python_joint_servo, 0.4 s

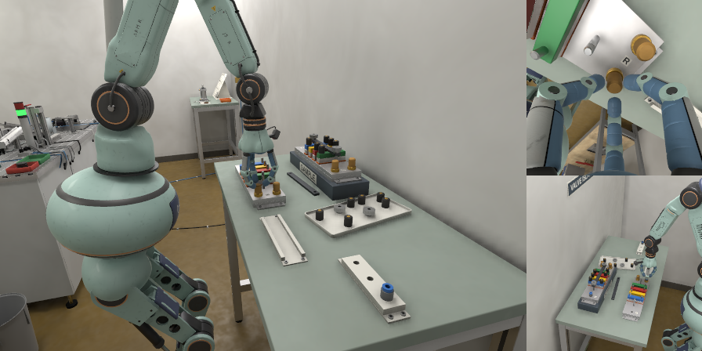R joints 17 13 136 7 23 60, 296 -96 70, 0 0 -100, 12 -99 0, 26, tips 0 -21 146, 18 11 146, -18 11 147. Torso joints 267. Base. Camera 125 -886 390, 22 91 -35, 97 -25 -4
arm.servo_j([0.298, 0.234, 2.380, 0.122, 0.393, 1.047])
arm.gripper.move(0.026)
arm.move_thumb(0.000, -0.021, 0.146)
arm.move_index(0.018, 0.011, 0.146)
arm.move_middle(-0.018, 0.011, 0.147)
torso.move(0.267)
base.move(0.000, 0.000, 0.000)

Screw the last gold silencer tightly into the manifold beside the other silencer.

arm.servo_j([0.295, 0.236, 2.381, 0.112, 0.390, 0.135])
arm.move_thumb(0.000, -0.020, 0.146)
arm.move_index(0.018, 0.010, 0.146)
